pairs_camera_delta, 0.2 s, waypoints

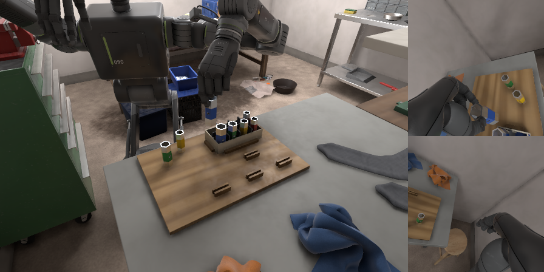R -282 -236 521, 1 79 62, 8 61 -79, 96, tips 15 -12 123, 21 106 124, 4 106 125, -13 107 122, -28 104 102. L 17 -91 571, 2 80 61, 47 -54 70, 12, tips 15 -28 124, 15 -67 125, 6 -44 64, -9 -41 57, -21 -40 52. Camera 467, -2 -79 -61

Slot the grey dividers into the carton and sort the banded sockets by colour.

R: position x=+0 y=+0 z=+0 rotation rx=-0.1 ry=+0.1 rz=+0.0 | L: position x=+9 y=-24 z=+38 rotation rx=+0.7 ry=+3.3 rz=+2.3 grip=-12 thumb thumb_x=+0 thumb_y=-10 thumb_z=-2 index index_x=+1 index_y=+10 index_z=-2 middle middle_x=+0 middle_y=-1 middle_z=-2 ring ring_x=-1 ring_y=-1 ring_z=-1 little little_x=+0 little_y=+0 little_z=-1
